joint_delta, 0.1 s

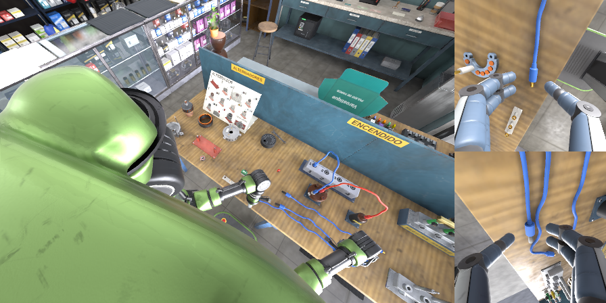R joints 30 -8 98 -20 -107 -19, 355 -436 58, 26 -27 -93, 95 -10 30, 48, tips 0 -33 145, 12 32 146, -12 32 147. L joints -33 -11 101 22 -107 51, 325 41 58, 22 3 -97, -94 -27 -22, 44, tips 0 31 145, 12 -30 146, -12 -30 147. Torso joints 809. Base. Camera 84 39 947, 38 29 -88, 61 -79 0

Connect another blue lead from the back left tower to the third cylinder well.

R501512481500495500499t500502500i500498500m500498500 L505510482506496496499t500498500i500504500m500502500 B500500500
